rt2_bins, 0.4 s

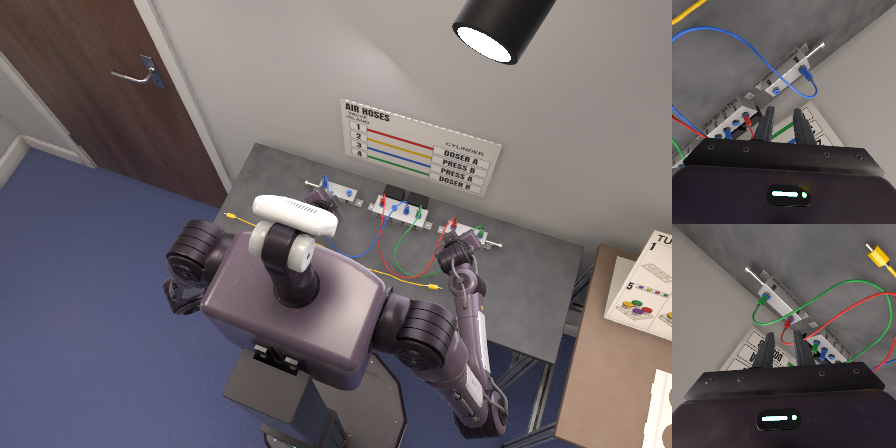R 475 -226 160, 61 4 -79, -62 65 -44, 27. L 470 143 156, 68 6 -74, 47 73 49, 27. Base. Camera -203 -240 1642, 37 21 -90, 38 -92 -6

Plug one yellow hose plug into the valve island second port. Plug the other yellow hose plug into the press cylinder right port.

0 115 136 123 58 136 155 179 117 220 116 201 153 113 179 128 128 128
